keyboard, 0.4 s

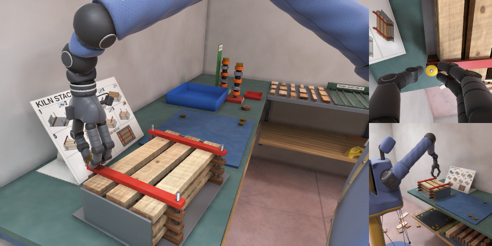R -238 358 590, 0 100 1, 79 0 -61, 31, tips 0 -27 177, 15 26 178, -15 26 178. Base. Camera 1372, 2 39 92, 100 -5 0

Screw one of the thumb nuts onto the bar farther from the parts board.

> r1 s2 q44 x1
